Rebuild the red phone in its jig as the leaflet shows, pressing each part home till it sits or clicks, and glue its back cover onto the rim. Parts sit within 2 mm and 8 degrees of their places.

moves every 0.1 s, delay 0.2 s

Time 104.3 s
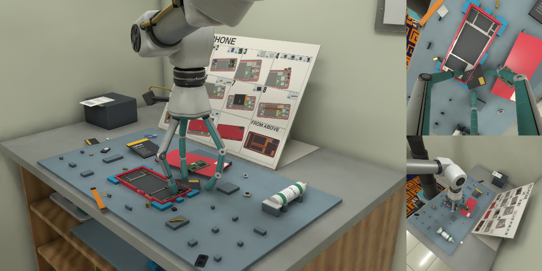C520 R495598439498600498571503570064t500461699i533519699m467519699e512492356

Ri484494499
Rm507508501
hold
hold
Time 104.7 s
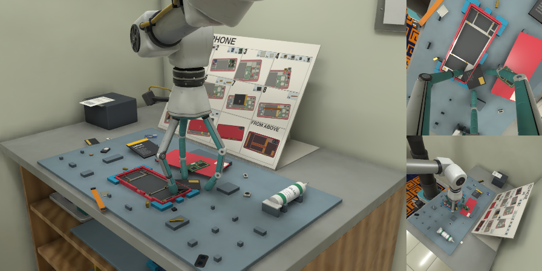C520 R495597439498600498571503570064t500461699i534519700m467519700e512492356

hold
Ri483494499
Rm508508501
hold
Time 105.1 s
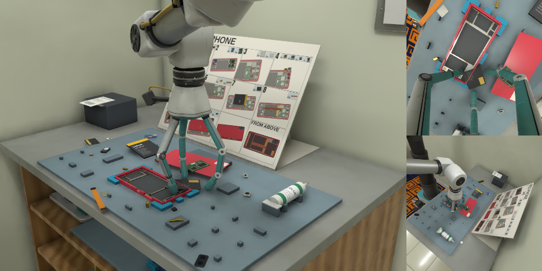C520 R495597439498600498571503570064t500461699i533519700m467519700e512492356

Ri483494498
hold
Ri482493498
hold
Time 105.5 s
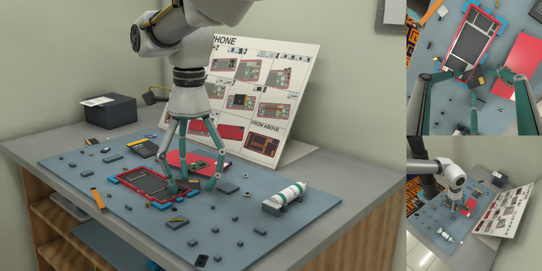C520 R495597439498600498571503570064t500461699i533519700m467519700e512492356

Ri491496499
Ri492496499
Ri494497500
Rt500520497i495497500
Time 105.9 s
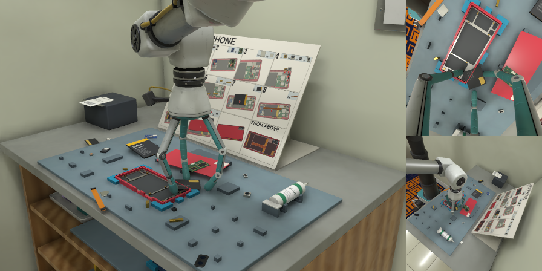C520 R495598439498600497571503570058t500462699i526517699m468519699e512492357

Ri495498500
Ri496498500
Rt500519497i497499500m505508501
Ri498499500
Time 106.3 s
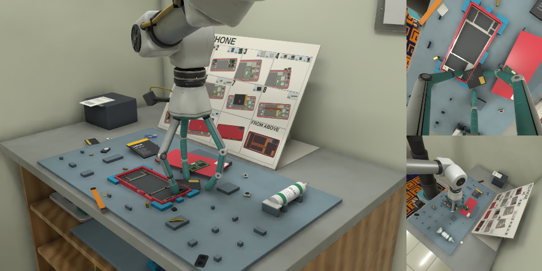C520 R496598439498600497571503570057t500462699i527516699m469518699e512492357

Ri499500501
Ri500500501m504508502
Ri501501502
Rt500518498i502501502m503508502
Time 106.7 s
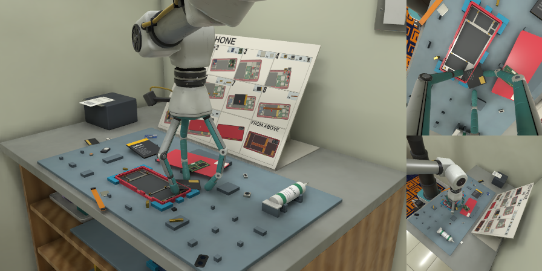C520 R496598439498600497571504570057t500463699i528516698m469519699e512492357

Ri503502502
Rm502509502
Ri504503502
Rt500517498i505503502m501508502
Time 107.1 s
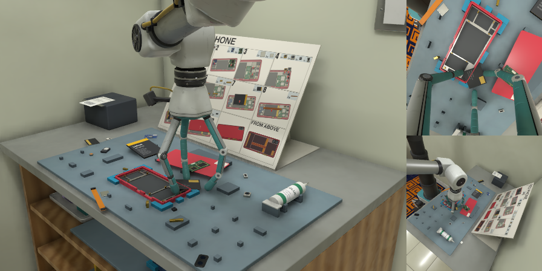C520 R496598439498600497571504570057t500463699i528516699m470519699e512492357

Ri506503502
Ri507504502
Ri508504502m500508502
Ri509505503
